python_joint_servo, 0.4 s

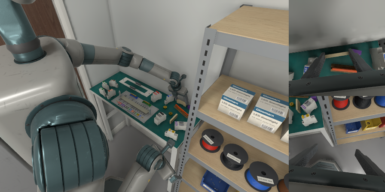R joints -18 9 -17 143 1 -95 20, 372 -162 133, 46 12 -88, 3 -99 -12, 128. L joints 62 26 -94 62 -123 49 -111, 771 228 37, 37 0 -93, 31 -94 13, 79. Torso joints 902. Base. Camera 122 -442 883, 34 67 -66, 87 -49 -5
right.servo_j([-0.312, 0.156, -0.293, 2.495, 0.009, -1.652, 0.343])
right.gripper.move(0.128)
left.servo_j([1.091, 0.454, -1.637, 1.075, -2.152, 0.857, -1.933])
left.gripper.move(0.079)
torso.move(0.902)
base.move(0.000, 0.000, 0.000)

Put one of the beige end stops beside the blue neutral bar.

right.servo_j([-0.312, 0.156, -0.293, 2.496, 0.009, -1.654, 0.343])
left.servo_j([1.114, 0.485, -1.632, 1.143, -2.153, 0.893, -1.901])
left.gripper.move(0.067)
